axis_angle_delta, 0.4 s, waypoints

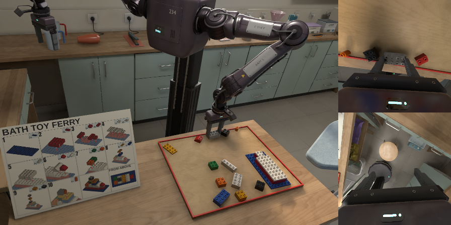R 512 -369 362, 0 0 -100, 0 -100 0, 110. L 155 352 41, -1 0 -100, 89 -46 0, 57. Base. Camera 1053 685 779, -68 -46 -57, -60 79 8

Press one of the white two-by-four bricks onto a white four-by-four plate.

right position: 0.0 0.0 0.0
left position: 0.4 3.5 3.0; rotation: 0.05 0.05 -1.00 1.0; gripper: 5.1
base: 0.0 0.0 0.0
